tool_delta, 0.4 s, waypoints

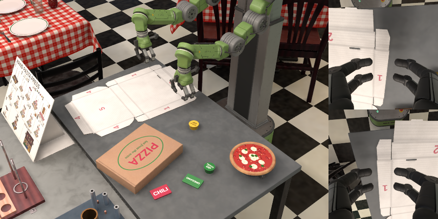R -137 1182 1866, 6 100 -8, 51 -10 -85, 44, tips 18 -30 130, 18 30 130, -18 30 130, -18 -30 130. L 50 1181 1554, -5 99 9, 56 10 -82, 44, tips 18 30 131, 18 -30 130, -18 -30 130, -18 30 130. Base. Camera 1241, -2 63 77, 100 3 0

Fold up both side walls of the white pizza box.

R498497516499500501501t500499500i500500500m500500500r500500500 L498501516500500505500t500500500i500500500m500500500r500500500 B500500500
